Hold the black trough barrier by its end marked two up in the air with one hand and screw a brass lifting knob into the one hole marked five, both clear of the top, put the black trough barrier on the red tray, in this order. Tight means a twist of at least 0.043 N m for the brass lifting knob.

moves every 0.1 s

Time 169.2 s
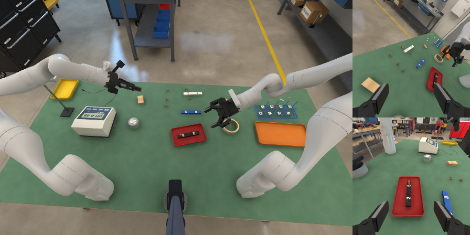C556 R539674361419555482478500598085e648573343 L451651392575562524558457431085e325613331

hold
hold
hold
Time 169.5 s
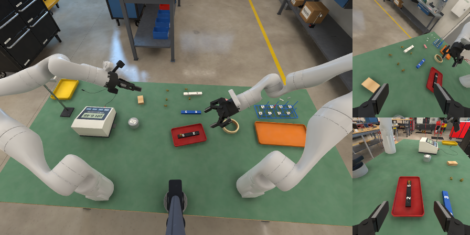C556 R539674361419555482478500598085e648573343 L451651392575562524558457431085e325613331

done
